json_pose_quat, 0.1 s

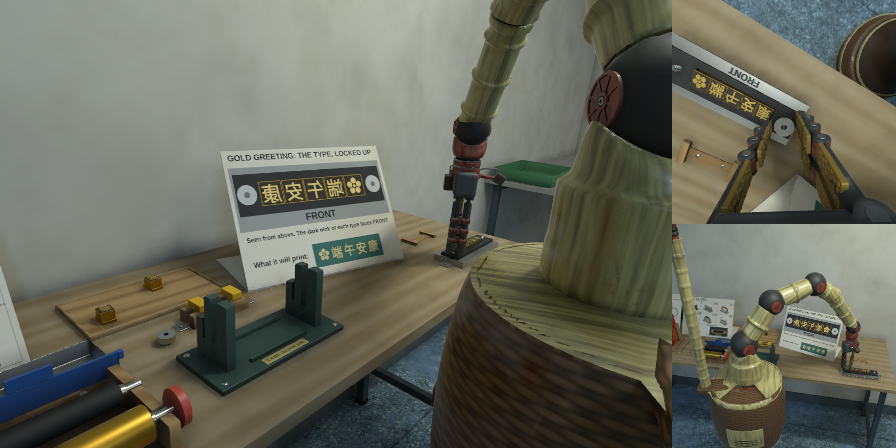R 330 -580 859, 0 0 -100, -32 95 0, 35. Base. Camera 95 528 1229, 44 -85 -30, -88 -48 6
{"arm": {"position": [0.330, -0.580, 0.859], "rotation": [0.001, -0.162, 0.987, 0.001], "gripper": 0.035}, "base": [0.000, 0.000, 0.000]}

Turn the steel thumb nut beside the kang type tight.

{"arm": {"position": [0.331, -0.579, 0.859], "rotation": [0.001, -0.403, 0.915, 0.000]}}
